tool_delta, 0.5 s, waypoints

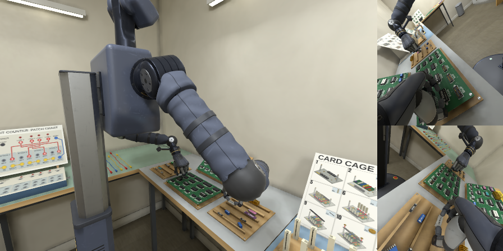R 192 478 682, 0 100 0, -63 0 78, 15, tips 17 26 107, 17 66 108, 7 45 63, -10 43 56, -22 42 51. L -56 480 932, 0 100 0, -61 0 79, 10, tips 18 -29 106, 17 -65 108, 6 -43 74, -10 -40 66, -21 -39 60. Base. Camera 506, 0 18 98, 100 0 0

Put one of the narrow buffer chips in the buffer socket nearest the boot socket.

R495599486500500499485t500505498i501492497m500500500r500500500l501499500 L522614487500500499510t499507501i499493500m500500500r500500500l500500500 B500500500
